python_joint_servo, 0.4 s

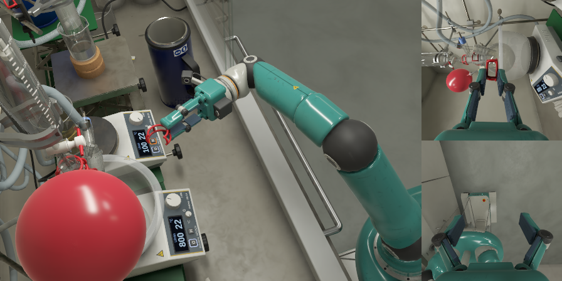R joints -12 28 71 -20 86 14, 524 -197 170, 0 0 -100, 0 -100 0, 96. L joints 18 15 85 -111 101 10, 355 631 365, -41 91 8, -13 3 -99, 20. Torso joints 495. Camera -143 666 1026, 55 -12 -83, -31 -95 -6
right.servo_j([-0.210, 0.481, 1.243, -0.342, 1.498, 0.249])
right.gripper.move(0.096)
left.servo_j([0.320, 0.268, 1.488, -1.941, 1.766, 0.167])
left.gripper.move(0.020)
torso.move(0.495)

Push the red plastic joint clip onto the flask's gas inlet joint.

right.servo_j([-0.211, 0.482, 1.242, -0.343, 1.499, 0.250])
left.servo_j([0.366, 0.298, 1.422, -2.011, 1.726, 0.074])
left.gripper.move(0.012)
